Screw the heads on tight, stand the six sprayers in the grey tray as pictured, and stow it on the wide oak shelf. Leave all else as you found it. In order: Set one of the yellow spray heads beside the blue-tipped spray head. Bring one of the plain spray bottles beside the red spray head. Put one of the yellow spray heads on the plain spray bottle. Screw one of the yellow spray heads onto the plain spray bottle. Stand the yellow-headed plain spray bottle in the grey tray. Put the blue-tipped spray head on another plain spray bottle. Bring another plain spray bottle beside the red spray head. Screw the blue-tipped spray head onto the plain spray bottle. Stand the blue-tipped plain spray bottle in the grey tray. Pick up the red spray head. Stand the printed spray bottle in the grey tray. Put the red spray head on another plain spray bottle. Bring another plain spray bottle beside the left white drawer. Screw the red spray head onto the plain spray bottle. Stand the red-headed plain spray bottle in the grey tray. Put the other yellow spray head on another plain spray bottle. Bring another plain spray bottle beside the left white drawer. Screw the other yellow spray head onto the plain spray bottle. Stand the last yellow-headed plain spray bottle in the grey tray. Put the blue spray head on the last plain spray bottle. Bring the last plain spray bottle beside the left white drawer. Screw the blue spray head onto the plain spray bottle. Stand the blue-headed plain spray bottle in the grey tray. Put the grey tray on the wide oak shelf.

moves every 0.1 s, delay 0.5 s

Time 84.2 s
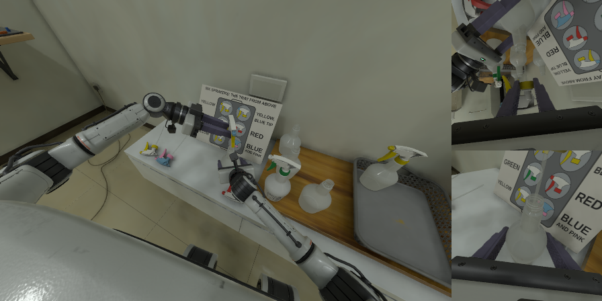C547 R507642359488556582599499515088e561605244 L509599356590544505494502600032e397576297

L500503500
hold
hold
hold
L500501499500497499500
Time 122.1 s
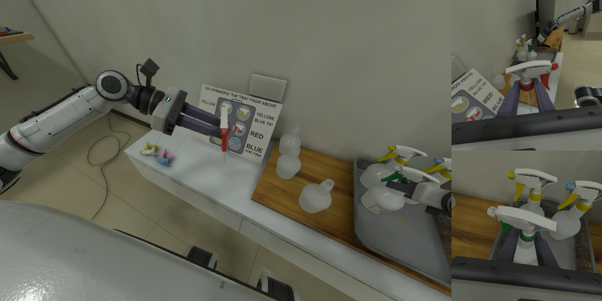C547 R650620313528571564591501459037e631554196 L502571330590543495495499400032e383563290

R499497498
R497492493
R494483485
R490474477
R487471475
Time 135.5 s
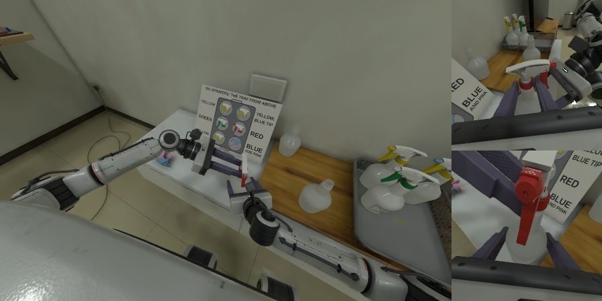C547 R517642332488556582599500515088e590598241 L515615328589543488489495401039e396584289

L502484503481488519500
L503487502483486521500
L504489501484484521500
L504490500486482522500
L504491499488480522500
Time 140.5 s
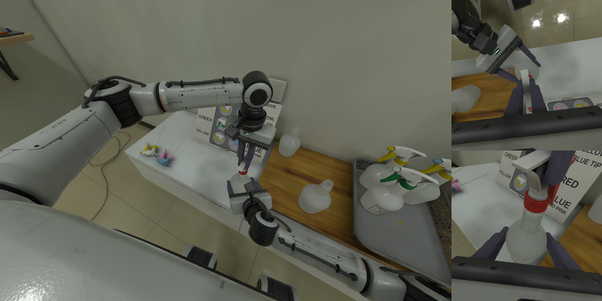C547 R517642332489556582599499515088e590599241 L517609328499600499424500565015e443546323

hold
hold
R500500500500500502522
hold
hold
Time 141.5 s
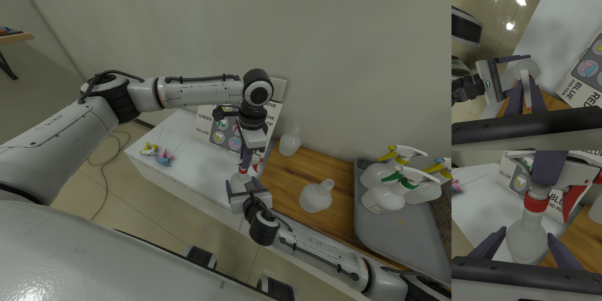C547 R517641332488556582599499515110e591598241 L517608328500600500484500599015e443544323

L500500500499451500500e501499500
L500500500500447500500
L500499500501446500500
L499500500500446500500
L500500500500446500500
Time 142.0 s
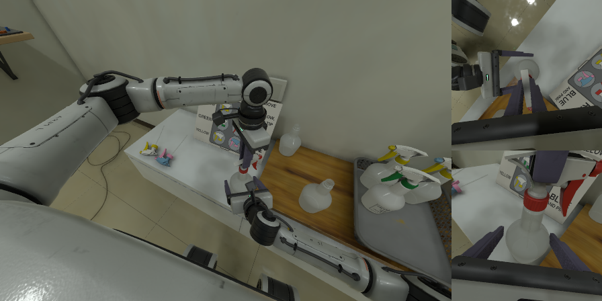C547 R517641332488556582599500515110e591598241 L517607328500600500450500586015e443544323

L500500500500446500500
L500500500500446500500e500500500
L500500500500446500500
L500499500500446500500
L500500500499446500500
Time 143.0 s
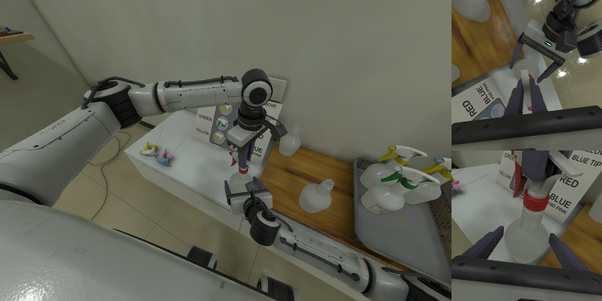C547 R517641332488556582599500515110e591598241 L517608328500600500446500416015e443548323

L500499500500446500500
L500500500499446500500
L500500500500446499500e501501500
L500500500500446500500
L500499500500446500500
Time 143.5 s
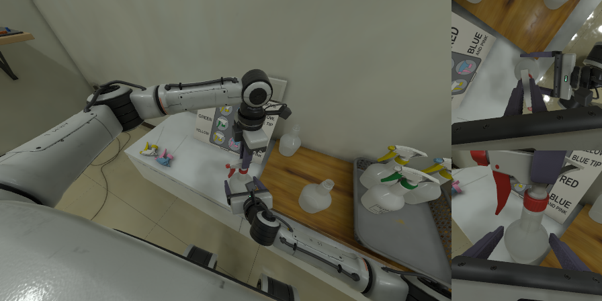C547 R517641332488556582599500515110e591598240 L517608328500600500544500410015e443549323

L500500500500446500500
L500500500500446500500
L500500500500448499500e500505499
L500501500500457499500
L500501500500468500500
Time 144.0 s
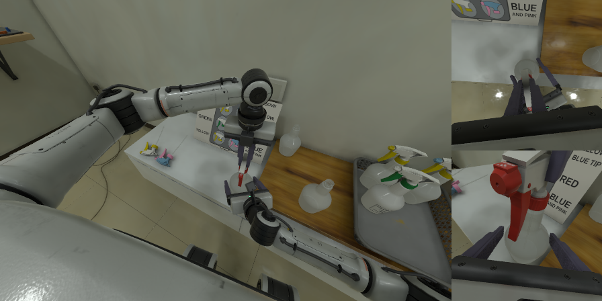C547 R517641332488556582599500515110e591598240 L517608328500600500600500492015e444551322

L500502500500482500500
L500501500500494500500
L500500500
hold
R500500500500500500471
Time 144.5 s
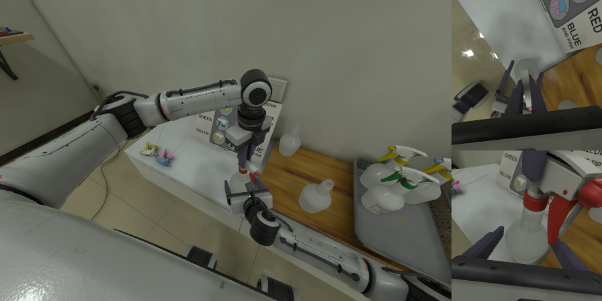C547 R517642332488556582599500515110e591598240 L517608328500600500572500570015e444555322

hold
hold
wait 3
R499500500 L500500500500502499500
L500500500500512499500
L501500500500525500500
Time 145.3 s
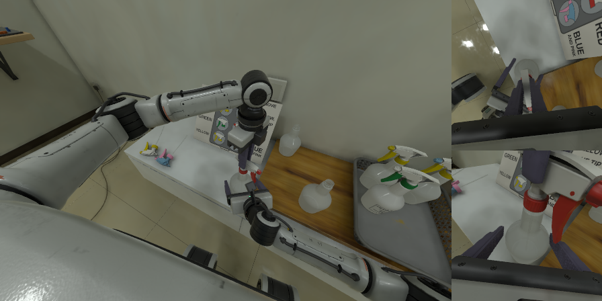C547 R517642332488556582599500515103e591598240 L517608328500600500568500574015e444555322

L501500500500539500500e499494501
L501500500500549499500
R499500499500499499504 L501500500500552499500
L501500500500553500500
L501500500500553500500e499494501
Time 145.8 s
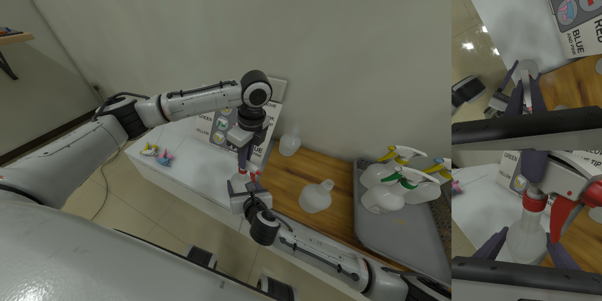C547 R517642332488556582599500514088e591598240 L517608328500600500577500564015e444554322

R499500500500500499500 L501500500500553500500
L501500500500554500500
L501500500500554500500
L501500500500553500500
L501500500500553500500e498494501
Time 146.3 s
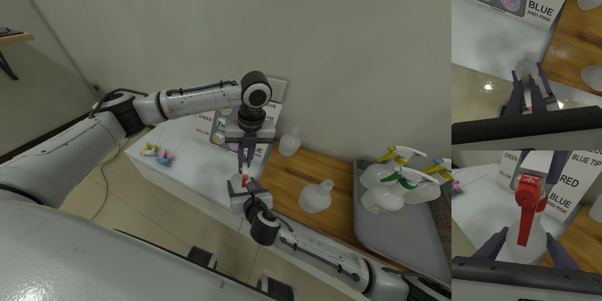C547 R517642332487556582599501515088e591598240 L517609328500600500597500477015e443552322

L501500500500553500500
L501500500500553500500
L501500500500554500500
L501500500501554500500
L501500500501553500500e500493501
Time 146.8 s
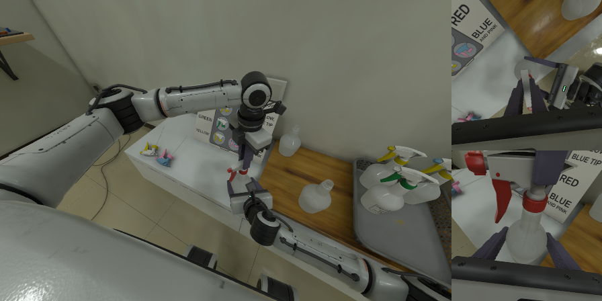C547 R517642332487556582599501514089e591599240 L517609328500600500532500405015e443550323

L500500500500553500500
L500500500500553500500
L501500500500554500500
L501500500500554500500
L501500500500553499500
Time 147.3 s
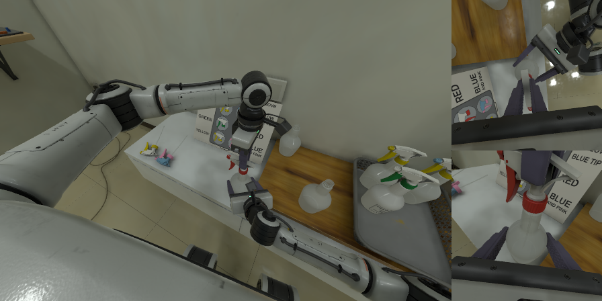C547 R517642332487556582599501514089e591599240 L517609328500600500436500423015e443547323

R500500500 L500500500500553499500e497496500
L501500500500551499500
L501500500500540500500
L501500500500527500500
L500500500500522499500
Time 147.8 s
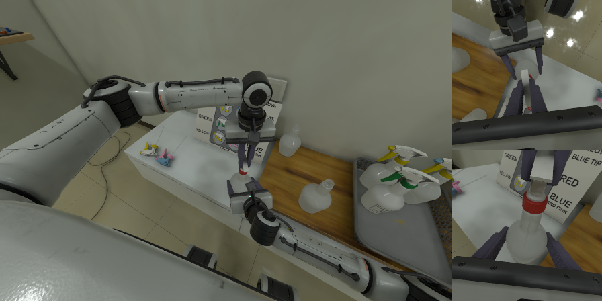C547 R517642332488556582599501515089e591598240 L517609328500600499401500513015e443546323

L500500500500521499500
L501500500500521499500
L501500500500521499500
L500500500500517500500
L500500500500512500500
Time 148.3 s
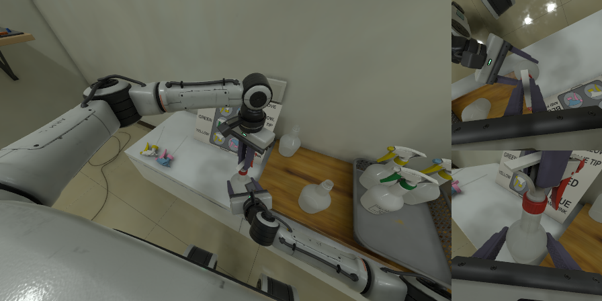C547 R517642332488556582599500514089e590599240 L517610328499600500436500577015e443546323

L500500500500509500500
L500500500500508500500
L500500500500509500500
R500500500500500500500 L500500500500500500500
hold
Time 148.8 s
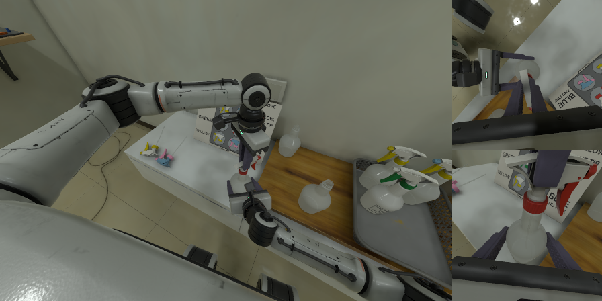C547 R517643332489556582599500513088e590599240 L517610328500600500464500593015e443546323

hold
hold
hold
R500500500500500500518
hold
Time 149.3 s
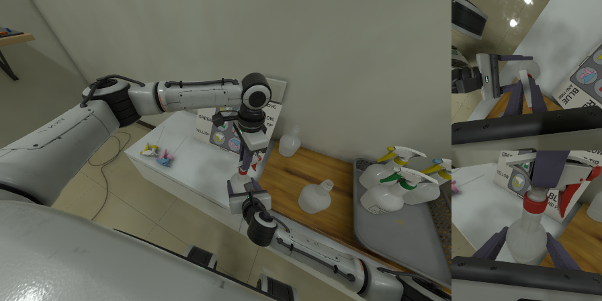C547 R517643332490556582599500512088e589599240 L517610328500600500469500595016e443546323

hold
hold
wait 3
R500496500499500500500 L500500500500492500500
R500490500497499499500 L500500500500480500500
R501482500495499499500 L500500500500468500500
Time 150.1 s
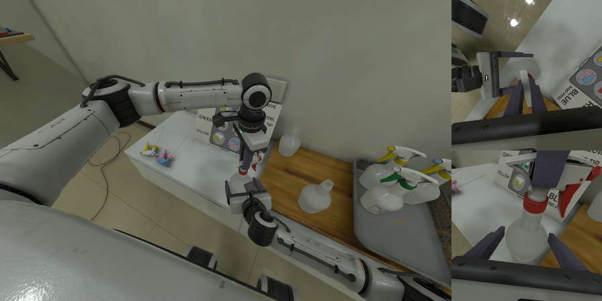C547 R517642332490556582599500512106e589599240 L517610328500600500469500595015e443546323

R501476499493499499500 L500500500500458500500
R500475499492499499500 L500500500500452500500
R499477499493499499500e501486517 L500500500500451500500e500500500
R500483499495499499500e501489514 L500500500500451500500
R500489500497500499500e500494508 L500500500500451500500
R500495500498500500500e499497504 L500500500500451500500
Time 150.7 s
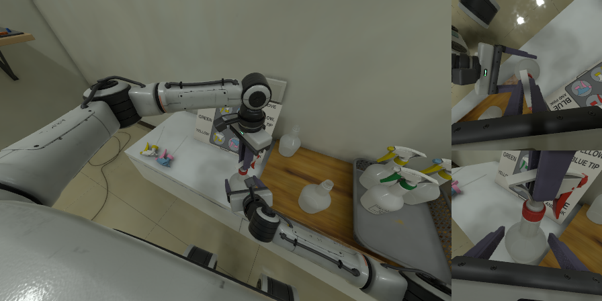C547 R517637332489561579599500514106e591596244 L517610328500600499437501578015e443547323

L500500500500451501500
R500500500 L500500500500451500500
L500500500500452500500
L500500500500458500500
L500500500499467500500
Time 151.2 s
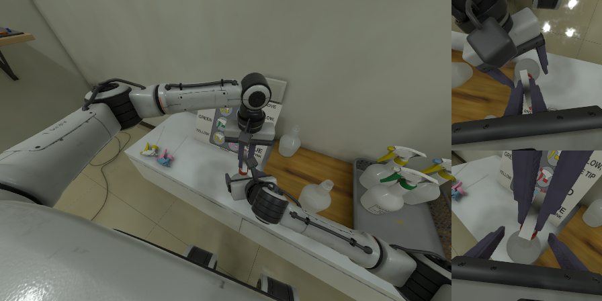C547 R517627332489568572599500515106e591591250 L517610328501600500400501496015e443548323

L500500500499480500500
L500500500500492500500
hold
hold
R500500500500500500460
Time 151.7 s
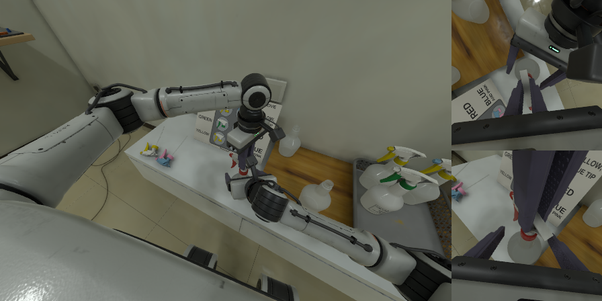C547 R517627332489568572599500515106e591591250 L517610328500600500438500422015e443551323

R500500500500500500460
R500500500500500500460
hold
R500500500500500500460
R500500500500500500465
hold
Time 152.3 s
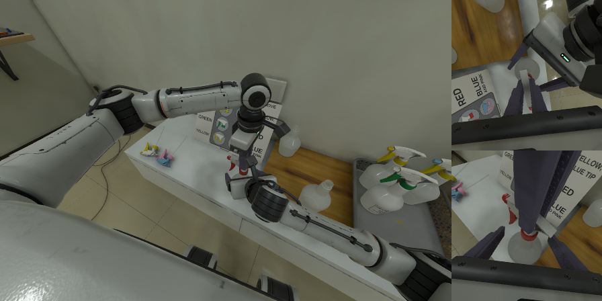C547 R517627332489568572599500515106e591591250 L517610328501600500448500415015e443551323

hold
hold
L500500500500493500500e501496501
L500500500500484500500
L499500500500473500500
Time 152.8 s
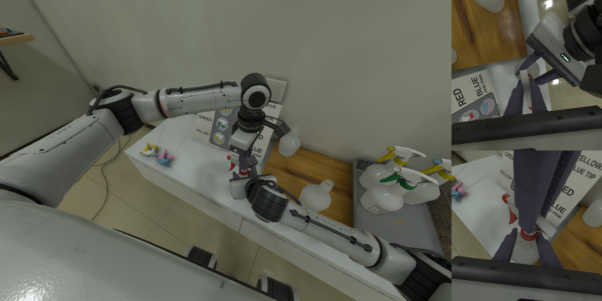C547 R517627332489568572599500515046e591591250 L517610328501600500448500415015e443551323

L499500500499464500500
L500500500499466500500
L501500500500473501500
L500500500500483501500
L500500500500493500500
hold
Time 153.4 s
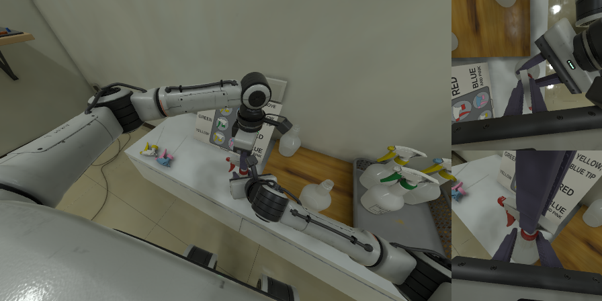C547 R517627332489568572599500515046e591591250 L517609328501600500477500403015e443551323

hold
R500500500500500500484 L500500500500500500529
hold
hold
hold
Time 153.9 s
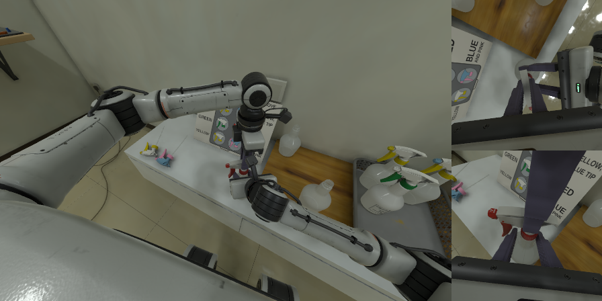C547 R517627332489568572599500515046e591591250 L517609328500600500512500401015e443552322

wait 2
L500497500
R500500500500500500504 L500489500
L499480500500501500500
L498474500
L492474503500504500500
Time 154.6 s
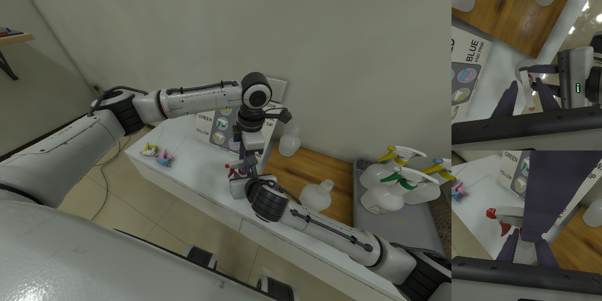C547 R517627332489568572599500515037e591591250 L517609328500600500512500401044e443552322

L479482511501511500500
L465492518502518500500
L453500524503524500500e454496495
R501497500 L447504527503527500500e449497491
R501489500 L445507528504527501500e450500487
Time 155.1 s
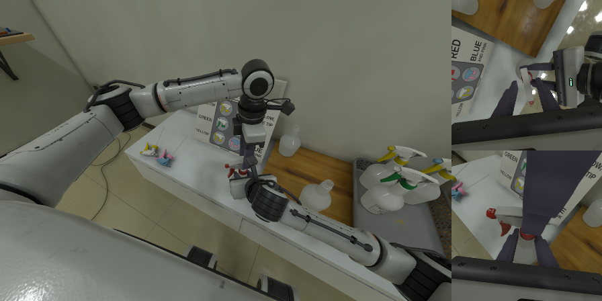C547 R517627332489568572599500515037e591591250 L517600329500600500510500401044e443547323

R506480501 L445510527505527501500e453500484
R518475502 L446513527505526501500
R531473502500501500500 L446516527505525502500
R542469503 L447519526505525502500
R548465504500501500500e536474488 L448521525506524502500
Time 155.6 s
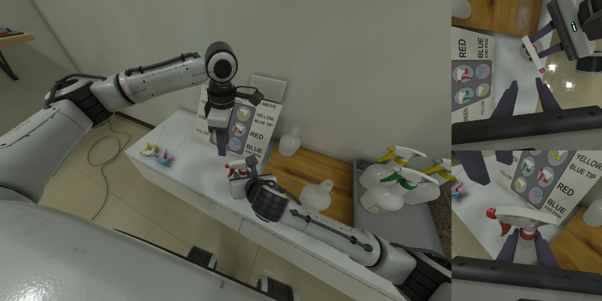C547 R517626332489569572599500515037e592591251 L494598341502600504470505405044e419546320

R550464504500501500500e536471486 L449523525507522502500
R550465503e533472483 L449525525508522503500
R550465503500501500500e530473481 L448526524508522504500
R550465504500502500500e527473480 L448525523509522504500
R550465504 L449525523511523505500
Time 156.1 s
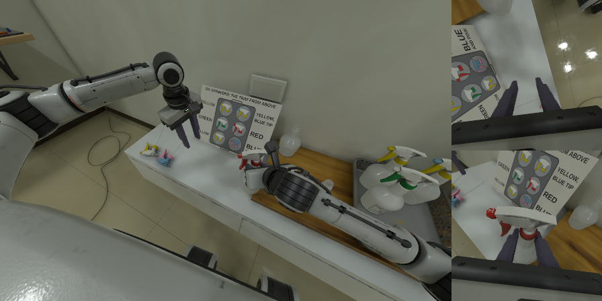C547 R532611332489568572599500514037e605581248 L464607355504599513429512430044e396547308

R551466503500502499500 L449525523513523506500
R552467501 L449525522514523507500
R553469499500502500500 L450524520514522508500
R555471497501503500500 L456522518513519508500
R555473495500504500500 L465520517511515507500
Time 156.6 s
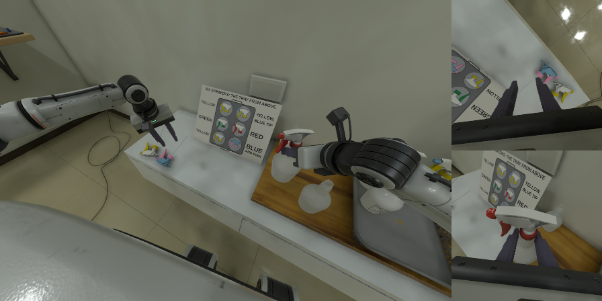C547 R560591334491569572599501512037e622566237 L436621369506596526407515467044e382547294

R556474493500504500500 L480520515507509505500
R557477491500504500500 L491520513504504503500
R558480489500505499500 L498517510
R558483486500506499500 L500511507
R558486482500507500500 L502505503500500500500
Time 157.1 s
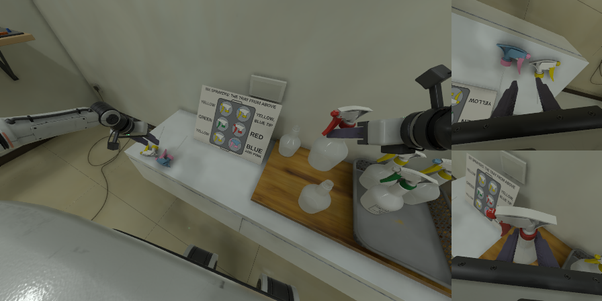C547 R590574333494568573600500509037e630555223 L410634380508589545401504509044e376547286

R558490480500507500500
R558494477500507500500e501488472
R557498475500508500500e500487470 L500500500
R557500473500509499500
R556505472500510499500
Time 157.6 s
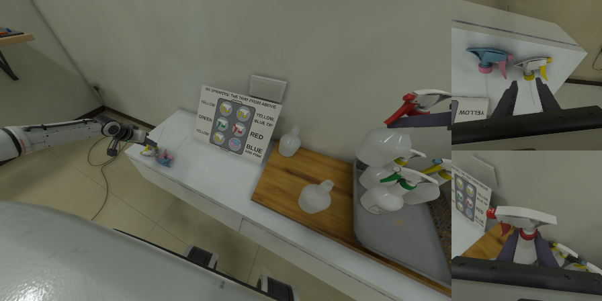C547 R621562326500568573600500499037e633548209 L406643386508587549401500516044e379551289

R555510472500511500500
R552518473500511500500
R545531475500512500500
R534543478500513500500
R518553485499512499500
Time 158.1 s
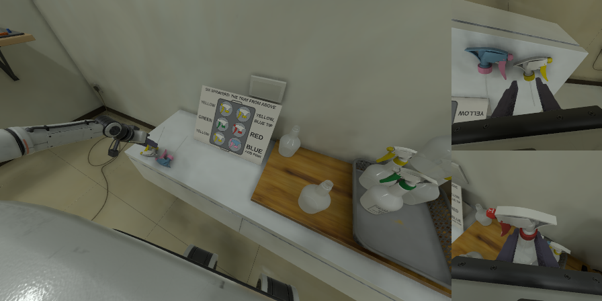C547 R653561312511568572599500485037e632542193 L406643386508587549401500516044e379551289

R506558491499511499500
R500557494500509500500
R498552495500507500500
R498543497500504500500
R499532499
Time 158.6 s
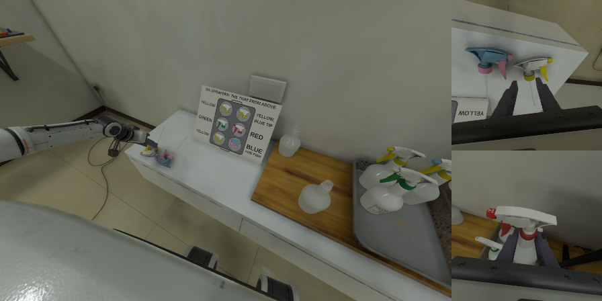C547 R677577299527568568593500463037e630536183 L406643386508587549401500516044e379551289

R500521500
R500513500
hold
hold
hold
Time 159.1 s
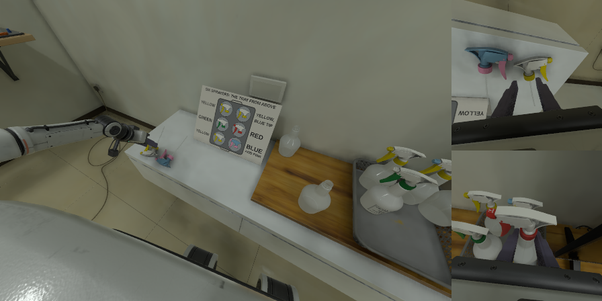C547 R677605296536568564587500452037e630539184 L406643386508587549401500516044e379551289

hold
R500500500
R501499500
hold
hold
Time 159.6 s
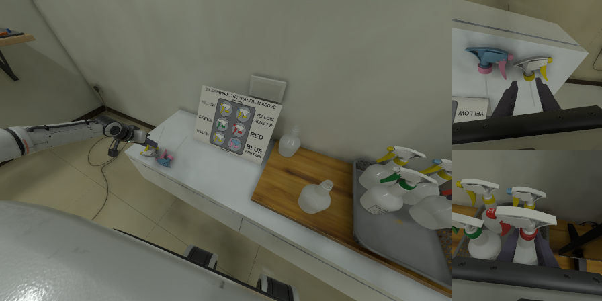C547 R677610296536568564587500452037e631540185 L406643386508587549401500516044e379551289

hold
R500506500500500501500 L499506503
R499512501 L499513506
R499517501 L499519509
R499519501 L498521511
R499518500500500501500 L499520510
R500514500 L501515509
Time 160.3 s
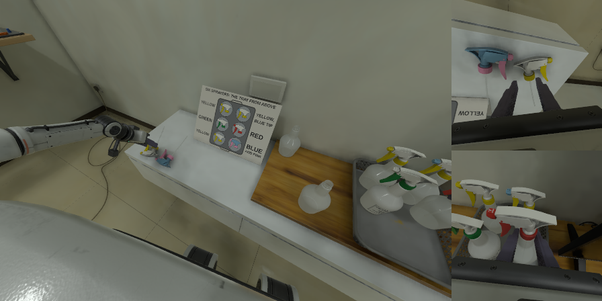C547 R677611296535568564587500451037e631541186 L406644387508587549401500515044e379551290

R500510500 L501510507
R500507500 L500507504
L500504502
hold
hold
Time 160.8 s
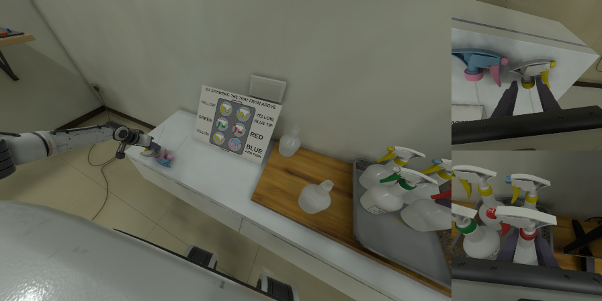C547 R677620297534569564588501452037e631545188 L406654392508587549401500516044e385558295

hold
R500501500500500500511 L500500500500500500460
L500500500500500500460
L500500500500500500460
L500500500500500500461
hold
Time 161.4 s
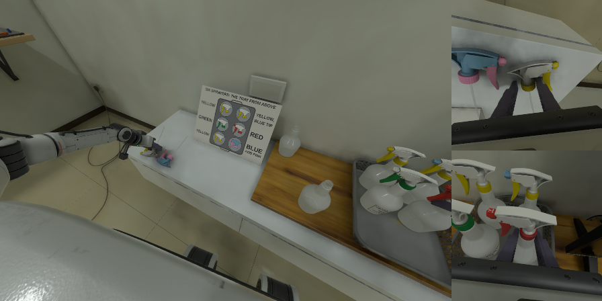C547 R677621297535569564587501452037e631545188 L406656393508587549401500516044e387560296

hold
R499498499 L500494500
R497495496 L500483500e494488499
R495489490 L504475500500499499500
R493484484 L512474498499496496500
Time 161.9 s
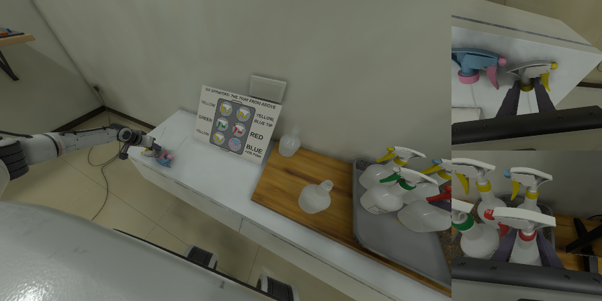C547 R677622297535569564587501452048e631546188 L406656393508587549401500516032e387560296

R491480481 L526476496498491490500
R489479480 L543478494496485483500
R486480483499499501500e493478483 L556478492495480479500
R481483489498498501500 L561477490494478477500
R474486499497495501500 L561475487493479476500
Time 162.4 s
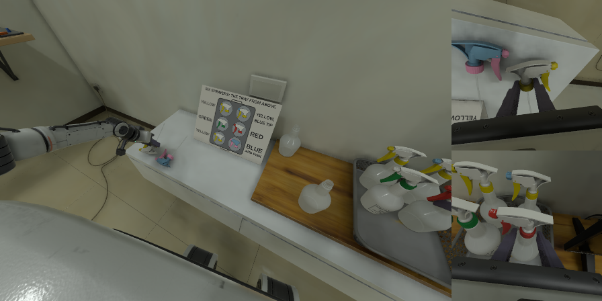C547 R674616293535568564587501451048e630539184 L408647392509586549401503513032e384554295

R465489508494492502500 L559473482491480474500
R459490514492491503500 L557470478490480473500
R455492518491490503500 L554469475489481473500
R455493519492489502500 L552467472487483472500
R455494519492489502500 L550465468485485472500
